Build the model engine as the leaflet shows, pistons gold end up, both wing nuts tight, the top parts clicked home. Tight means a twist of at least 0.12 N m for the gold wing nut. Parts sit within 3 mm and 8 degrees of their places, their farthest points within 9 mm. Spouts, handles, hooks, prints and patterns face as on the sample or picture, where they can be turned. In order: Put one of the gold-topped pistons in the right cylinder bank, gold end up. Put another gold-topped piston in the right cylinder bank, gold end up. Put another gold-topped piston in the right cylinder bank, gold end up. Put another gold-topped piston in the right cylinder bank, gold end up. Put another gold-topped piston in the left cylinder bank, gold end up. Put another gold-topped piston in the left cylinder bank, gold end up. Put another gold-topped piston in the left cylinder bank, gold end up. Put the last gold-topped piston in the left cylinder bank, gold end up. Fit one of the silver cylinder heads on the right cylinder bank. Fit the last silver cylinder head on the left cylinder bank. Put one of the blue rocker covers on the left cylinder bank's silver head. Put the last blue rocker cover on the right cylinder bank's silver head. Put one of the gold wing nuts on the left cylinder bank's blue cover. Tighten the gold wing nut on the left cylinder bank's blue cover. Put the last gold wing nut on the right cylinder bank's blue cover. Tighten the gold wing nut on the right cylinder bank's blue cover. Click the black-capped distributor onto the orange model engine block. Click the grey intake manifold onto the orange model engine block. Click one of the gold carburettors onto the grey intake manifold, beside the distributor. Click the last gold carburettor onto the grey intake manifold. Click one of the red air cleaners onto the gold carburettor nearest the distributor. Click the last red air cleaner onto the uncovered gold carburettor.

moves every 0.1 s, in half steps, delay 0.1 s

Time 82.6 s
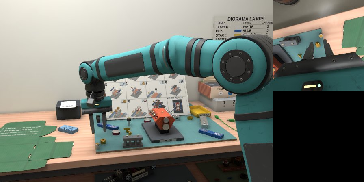C515 R464600480503600501402503481032

hold
hold
R501502497
hold
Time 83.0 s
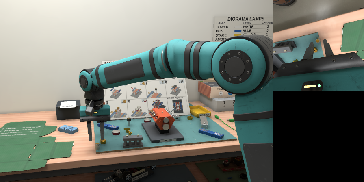C515 R462605479500600500402500481032

hold
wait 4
R503502497
R503508497
R505518496
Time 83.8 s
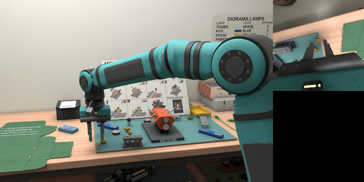C515 R462606479500600500402500481032

R505524496
R504522499
R502518499
hold
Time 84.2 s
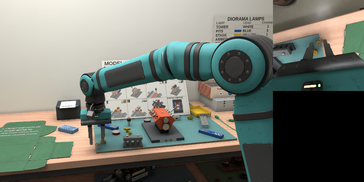C515 R463609479500600500402500481032

hold
hold
R503498497500500500476
hold
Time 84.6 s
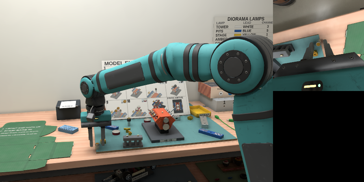C515 R463611479500600500402500481032

R501496497
R501496497
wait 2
R502486499
R507476502502500499500
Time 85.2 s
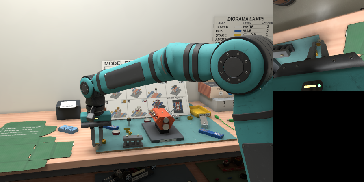C515 R463611479500600500402500481015

R525458510502500495500
R550448523502500489500
R581440539505500471500
R608438554510500454500
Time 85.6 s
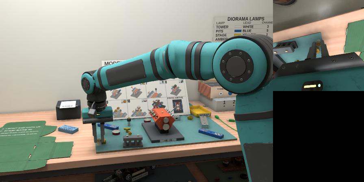C515 R466606480502600501402502481015

R625438562511500439500
R634438568512500432500
R639440570513500428500
R641440570515500427500
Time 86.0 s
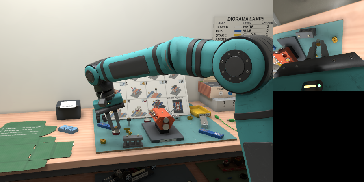C515 R483597490528596505406529482015

R638446566514500432500
R629456559511500441500
R611474550506500458500
R592492538504500475500
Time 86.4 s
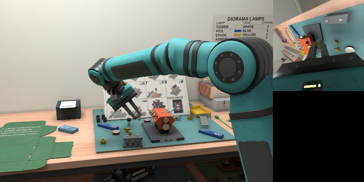C515 R505589501560579512423562485015

R565504524
R544510512502500495500
R523508505
hold
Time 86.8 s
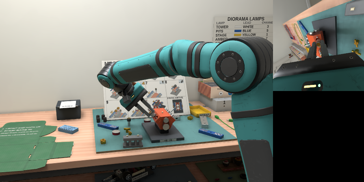C515 R517589506569572513430570487015

hold
hold
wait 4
R504498499
R504500499
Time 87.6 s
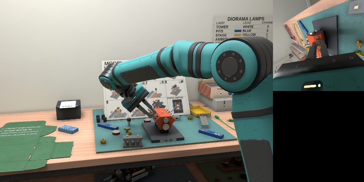C515 R518590506569571513430570487015

R506502498
R508504499
R510506499
R511506500
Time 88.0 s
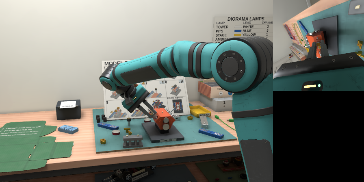C515 R519591506569571513430570487015

R510506499
R510506499
R510506499
R511506500
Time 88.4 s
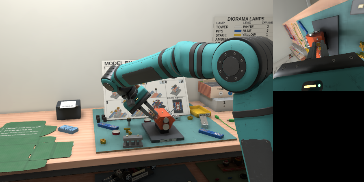C515 R520592507569571513430570487015

R508504499
R506502500
hold
hold
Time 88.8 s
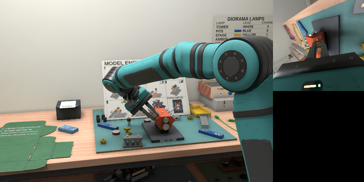C515 R521593507569571513430570487015

hold
R501498497500500500511
hold
hold
R501496497
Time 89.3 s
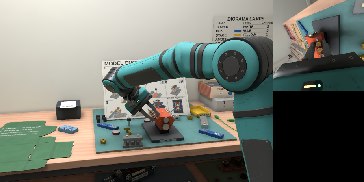C515 R521593507569571513430570487026

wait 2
R494490496
R488480496
R482462498
R487444505
R515428518500502506500
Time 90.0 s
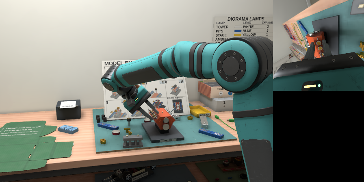C515 R520591507569571513430570487026

R547422532501504515500
R584426547503508527500
R606436556504512535504
R621452562504514543500
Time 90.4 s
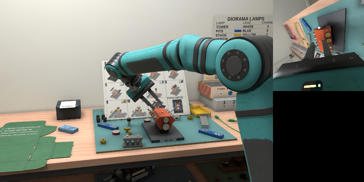C515 R524580511565575512426566488026

R628470563503516545506
R631494565504518547500
R630514563502518548505
R625540562502520548500
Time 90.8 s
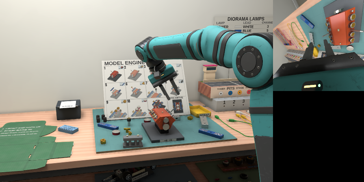C515 R544575522546589508411546496035

R620560560499520547505
R613576558497520547500
R608584555497520546503
R599586548497518539500
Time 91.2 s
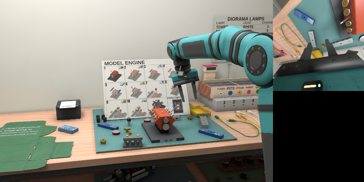C515 R563583532521598503402521506045

R587584542498514530500
R568578531498508520500
R548568523500504511500
R530554513500502506500
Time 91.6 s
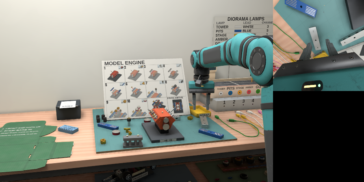C515 R577597540503600500401502514048

R515538505
R506520500
hold
hold
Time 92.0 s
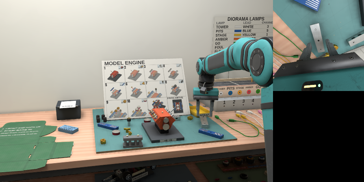C515 R581605542500600500401500515048

hold
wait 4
R500506500
R500514500
R500530500
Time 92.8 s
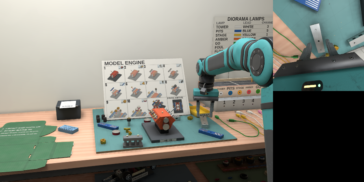C515 R581606542500600500401500515048

R500540500
R499540498
R499532498
hold
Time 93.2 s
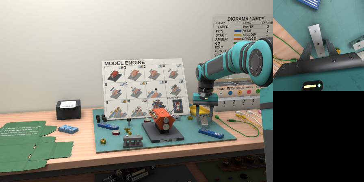C515 R581612542500600500401500515048

R501506497
hold
R502498499500500500472
hold
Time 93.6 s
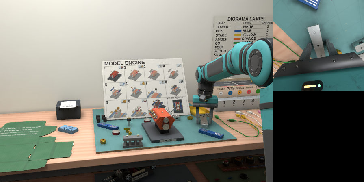C515 R581613542500600500401500515044

hold
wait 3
R501488497
R499478496
R490458489499498503500
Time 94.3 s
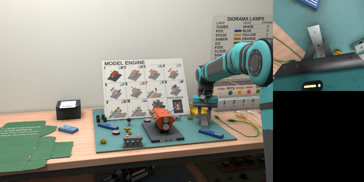C515 R581613542500600500401500515029

R476440481499496509500
R458426470497488527500
R439420460495480546500
R426418452494474561500
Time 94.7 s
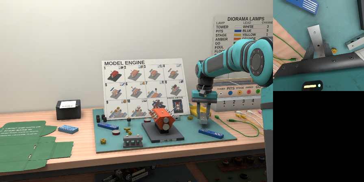C515 R578606540496600499401496513029

R418418446495470572500
R413418444497470577500
R411420444502472578500
R411428446502476571500
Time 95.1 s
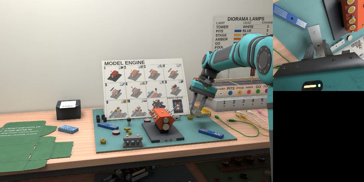C515 R565594532463592493407462499029

R416438449503480563500
R425458456502486544500
R434478464503492527500
R451498475
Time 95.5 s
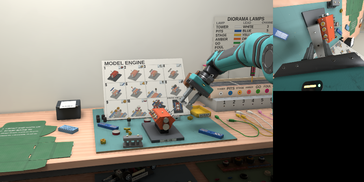C515 R552584524434574487426433488029

R468506486
R483506493
hold
hold
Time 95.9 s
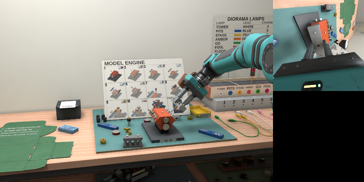C515 R545584521431571487430430487029

hold
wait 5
R499500496
R497502497
R492504496
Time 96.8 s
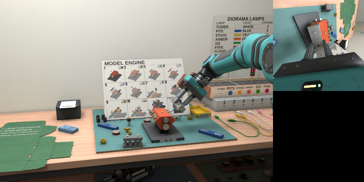C515 R544585521431571487430430487029

R492506496
R490506497
R492506496
R492506496
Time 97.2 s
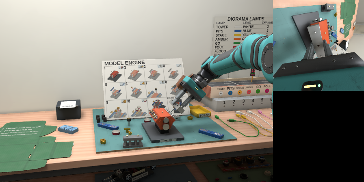C515 R543586521431571487430430487029

R492506496
R490506495
R490508495
R490508495
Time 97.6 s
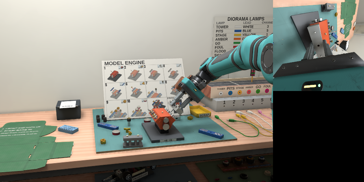C515 R541588520431571487430430487029

R492508496
R492506496
R492506496
R490506497
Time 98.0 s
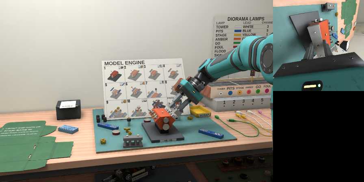C515 R540590520431571487430430487029

R490506497
R490506497
R492506496
R492506496
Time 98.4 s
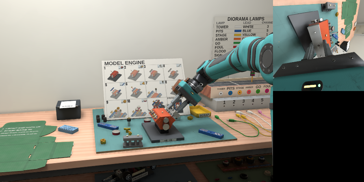C515 R538591520431571487430430487029

R492506496
hold
hold
hold
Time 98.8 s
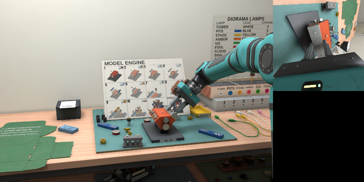C515 R537592519431571487430430487029

hold
R501496497501500502510
hold
hold
hold
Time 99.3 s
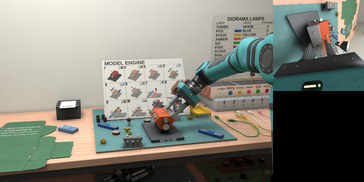C515 R537592519430571487431429487039

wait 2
R508490499
R518482502
R535462509497502499500
R546448518496506495500
R546442528489514487500
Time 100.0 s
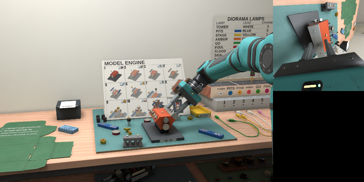C515 R539590520430571487431429487039

R537448538482524479500
R524460545475534471500
R513470549471542466503
R505480551470548464500
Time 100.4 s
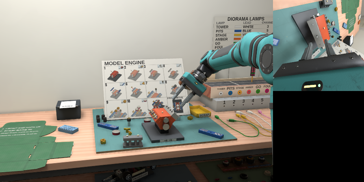C515 R545582526436576488424436501039

R499486553472552463500
R498496554474554462500
R498504554476556462505
R498514554478558461500
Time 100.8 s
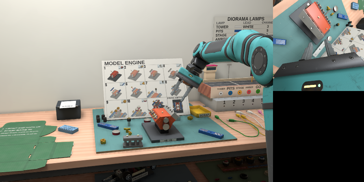C515 R546580534450586490417455532039

R498524554480560460500
R498532556482566460500
R499538553486570458500
R500544549490572459500
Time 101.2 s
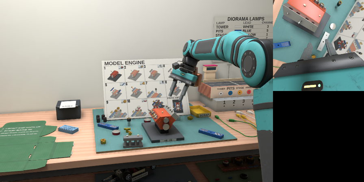C515 R545583543467594493425478563044

R502550544493572460503
R502554537498570463500
R505558532499564466500
R503564522501550472500
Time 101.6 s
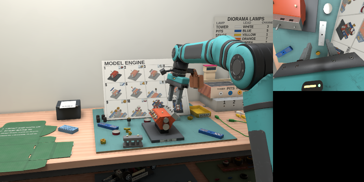C515 R545591551487599498453496588047

R503566514502536480500
R502556506
R501542502
R502522499
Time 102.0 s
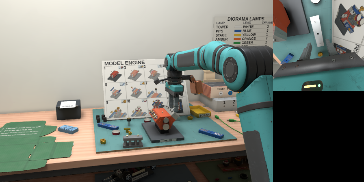C515 R545602554499600500475500597047

hold
hold
hold
hold
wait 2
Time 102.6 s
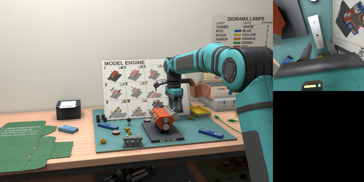C515 R545605554500600500476500597047

R502504499
R502514499
R502530499
R502540499
R501540497
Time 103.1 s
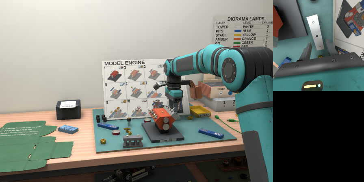C515 R545608555500600500476500597047

R502530499
R501516497
hold
hold
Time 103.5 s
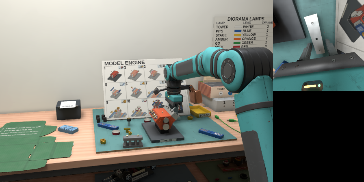C515 R545613555500600500476500597047

hold
R501498497500500500473
hold
hold
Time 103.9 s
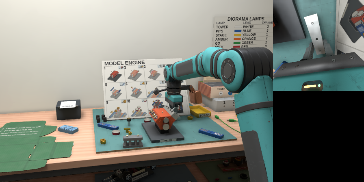C515 R545614555500600500476500597029

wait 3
R502486499
R502472499
R502446499
R501420497500498500500
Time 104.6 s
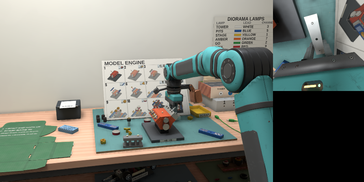C515 R545612555500600500476500597029

R498390494502490495500
R494372489502476489500
R488372485502460480500
R482384479501446472500
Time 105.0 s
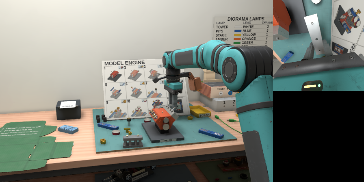C515 R545595554504600501469500595029

R473404471497438467500
R466418463496434463500
R454432454491432463500
R446442449488432460500
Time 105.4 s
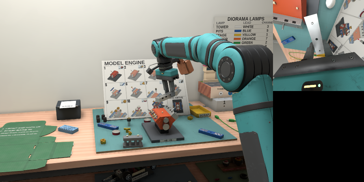C515 R540580550521598504440510579029

R437456439483430457500
R429466436479428457500
R425478431473428454500
R423488430469428454500
